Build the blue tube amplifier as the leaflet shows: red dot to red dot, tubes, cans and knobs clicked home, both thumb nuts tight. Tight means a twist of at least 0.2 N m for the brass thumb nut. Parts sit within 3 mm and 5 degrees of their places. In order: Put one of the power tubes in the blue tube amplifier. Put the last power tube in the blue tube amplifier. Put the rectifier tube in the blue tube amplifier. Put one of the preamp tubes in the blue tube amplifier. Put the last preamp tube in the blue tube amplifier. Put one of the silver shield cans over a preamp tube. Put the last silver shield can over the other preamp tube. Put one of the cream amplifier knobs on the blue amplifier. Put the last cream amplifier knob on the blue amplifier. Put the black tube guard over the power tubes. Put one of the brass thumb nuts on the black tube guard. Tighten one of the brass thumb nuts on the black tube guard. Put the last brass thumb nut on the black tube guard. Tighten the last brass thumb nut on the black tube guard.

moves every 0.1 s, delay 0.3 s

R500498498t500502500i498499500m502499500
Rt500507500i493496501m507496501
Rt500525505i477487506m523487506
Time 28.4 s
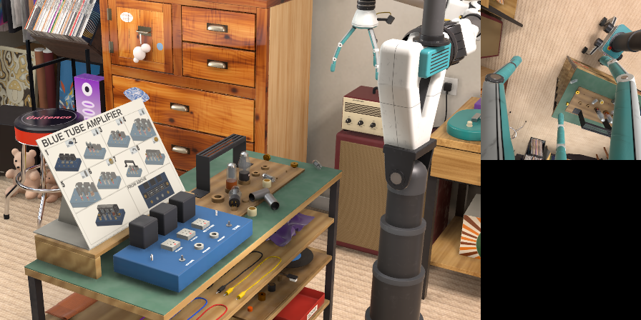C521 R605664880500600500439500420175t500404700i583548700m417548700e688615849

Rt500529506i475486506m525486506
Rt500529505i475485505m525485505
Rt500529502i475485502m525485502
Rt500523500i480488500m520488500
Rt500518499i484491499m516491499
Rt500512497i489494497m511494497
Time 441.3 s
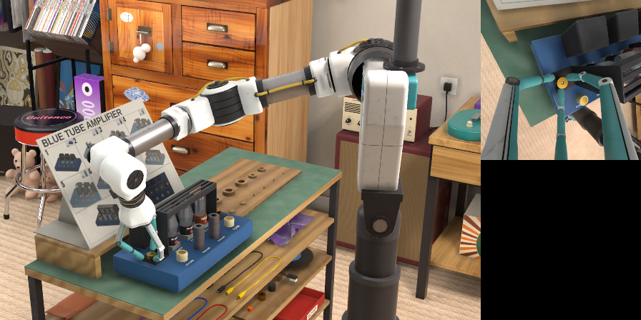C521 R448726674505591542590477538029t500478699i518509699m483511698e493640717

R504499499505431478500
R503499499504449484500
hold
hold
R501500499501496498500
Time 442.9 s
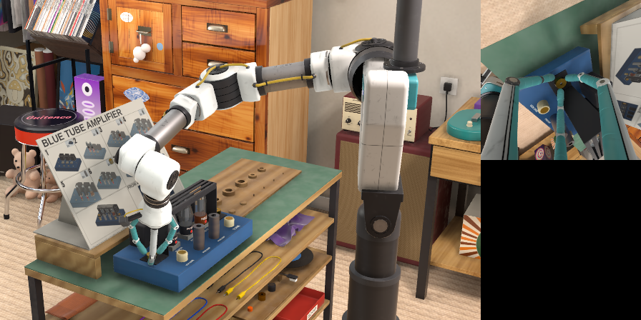C521 R448726674487591540494459591028t500478699i515508700m480511699e492633723

R499500498497569522500t500512497i485493495m518486493
R497500498499573521500t500511497i485493495m519485492e502518482
R496500498501574519500i484494495m518484492
R494500499502576513500i483494494m517483492
R493500500502577507500t500510497i482495493m515482492
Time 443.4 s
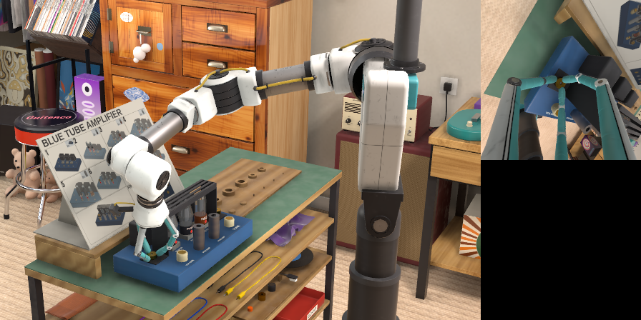C521 R448726674496591542559468574017t500484697i510504697m486511699e492638719

R493500502501578503500
R494500503502578502500i481495492m513481493
R495500503506577505500
R497500502512576508500
R498500501518574510500i480497493m512481494
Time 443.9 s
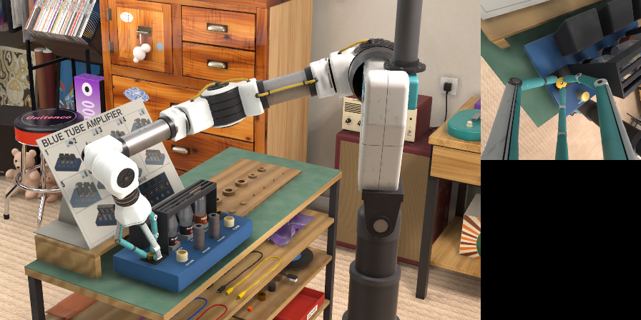C521 R448726674526591533596478483017t500485697i511505698m488512698e493643709

R498499500520570509500
R499499500516551506500
R499500500509530504500i479498492m510483495
R499500499504513502500
hold
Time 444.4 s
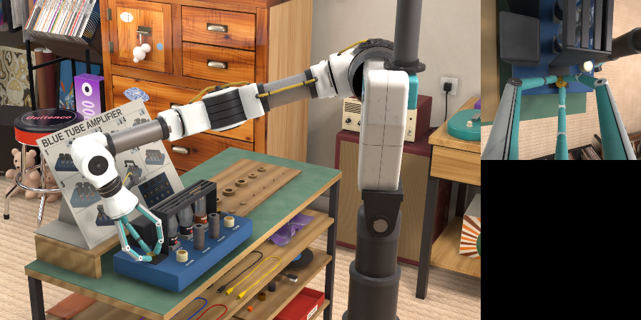C521 R448726674541590514537497407016t500484698i512505699m489509697e494644710

hold
hold
R500500499500499500500t500509497i485497494m508490497
R500500499500498500500t500503499i494500498m502496499
R500501499499497500500t500499500i501500500m499500500
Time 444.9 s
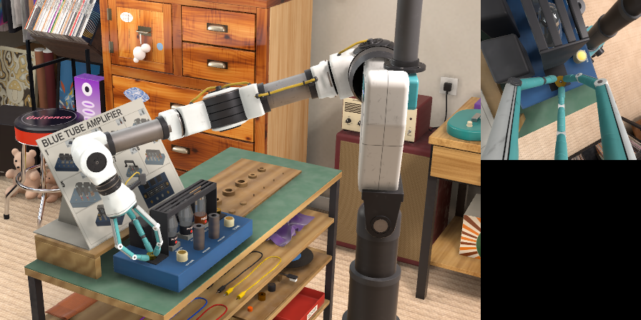C521 R448726674541590511520503402016t500483698i512505699m488508697e494645711

R500501499498493500500t500499500i501501500m499501500
R501500498493475498500t500498500i502501500m498501500
R501500498487454496500t500498500i502502500m497501500
R502500497483438493500t500498500
R503499496482429492500t500499500i502501501m499500501
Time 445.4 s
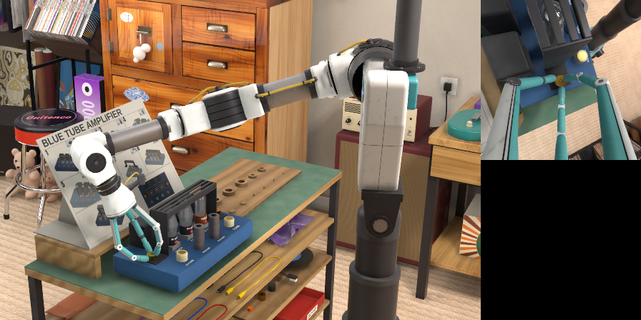C521 R448726674541590512525501403020t500481698i514505698m488509697e494644711

R504499495488426492500t500501500i502500501
R506499495494424495500t500501500e499498504
R508499494498422497500i501499500
R509499495499422498500
R508498496499423494500m501500499
